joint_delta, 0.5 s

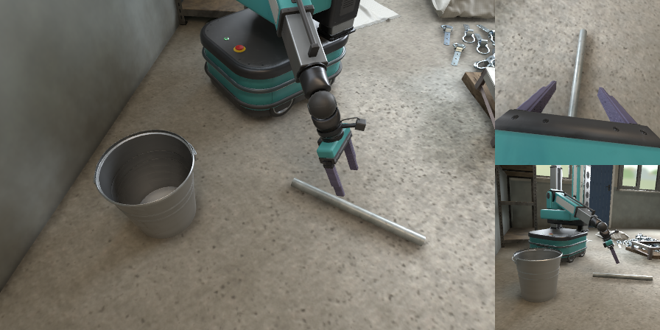R joints -68 70 154 24 -53 122, 242 697 150, -18 42 -89, 92 40 0, 105. Torso joints 102. Camera 797 1017 927, -34 -54 -77, -83 56 -3

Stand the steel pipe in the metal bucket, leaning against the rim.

R500499500500501500500 T442
